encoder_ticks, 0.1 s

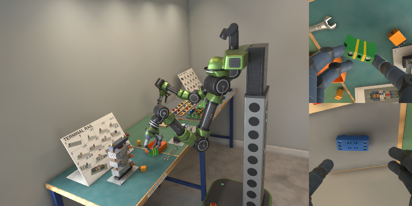R joints -4 48 67 -45 -106 -91, 751 -262 101, 21 -6 -97, 13 99 -3, 83, tips 0 -50 146, 12 49 146, -12 50 147. L joints 49 15 129 -5 -106 -160, 382 543 111, 14 -9 -99, 37 93 -3, 30, tips 0 24 146, 12 -29 147, -12 -17 145. Torso joints 507. Base. Camera -297 1544 779, 51 -81 -31, -86 -50 -10
2006,2594,2814,1531,844,1009,83,0,-50,146,12,49,146,-12,50,147,2606,2224,3515,1995,848,228,30,0,24,146,12,-29,147,-12,-17,145,507,0,0,2048

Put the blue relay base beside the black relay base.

2030,2634,2694,1558,858,1078,83,0,-51,146,12,50,146,-12,50,147,2606,2224,3516,1995,847,227,16,0,17,144,12,-16,144,-12,-18,145,507,0,0,2048
